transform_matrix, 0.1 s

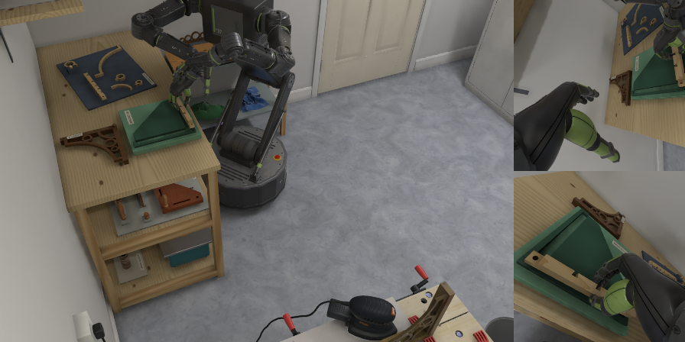R 441 -20 72, 2 -2 -100, 82 -58 2, 16, tips 15 31 124, 23 62 125, 7 63 125, -10 43 56, -22 42 51. L 612 198 361, 40 -13 -91, -1 99 -14, 96, tips 15 12 123, 21 -106 124, 4 -106 125, -13 -107 122, -28 -104 102. Base. Camera 1728 1132 1370, -61 -36 -71, -52 86 0
right matrix: 0.579 0.815 0.018 0.441 0.816 -0.579 -0.015 -0.020 -0.002 0.024 -1.000 0.072; gripper: 0.016; thumb: 0.015 0.031 0.124; index: 0.023 0.062 0.125; middle: 0.007 0.063 0.125; ring: -0.010 0.043 0.056; little: -0.022 0.042 0.051
left matrix: -0.916 -0.008 0.401 0.612 -0.065 0.990 -0.128 0.198 -0.396 -0.143 -0.907 0.361; gripper: 0.096; thumb: 0.015 0.012 0.123; index: 0.021 -0.106 0.124; middle: 0.004 -0.106 0.125; ring: -0.013 -0.107 0.122; little: -0.028 -0.104 0.102
base: 0.000 0.000 0.000

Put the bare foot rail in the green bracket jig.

right matrix: 0.579 0.815 0.018 0.441 0.816 -0.578 -0.015 -0.021 -0.001 0.023 -1.000 0.072; gripper: 0.001; thumb: 0.017 0.042 0.121; index: 0.023 0.057 0.123; middle: 0.006 0.058 0.123; ring: -0.011 0.042 0.056
left matrix: -0.916 -0.008 0.401 0.612 -0.065 0.990 -0.128 0.196 -0.396 -0.143 -0.907 0.360
